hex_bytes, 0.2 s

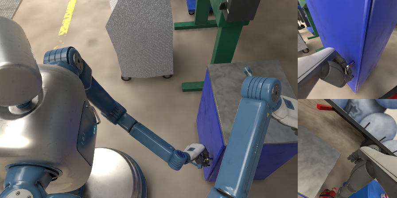R 397 766 397, 0 100 0, 100 0 2, 136, tips 21 -15 175, 30 148 177, 6 149 178, -18 150 173, -40 147 146. L 246 1350 459, 47 86 -21, -42 0 -91, 0, tips 22 -53 176, 29 -71 175, 6 -79 178, -18 -72 173, -39 -74 155. Camera 1711, -6 82 57, 100 7 0

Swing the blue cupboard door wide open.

7FE8008008008008010008008008008008008008008008008008008008008008006F286575B7D27EC85FFFF800800800800800800800800800800800800800800800
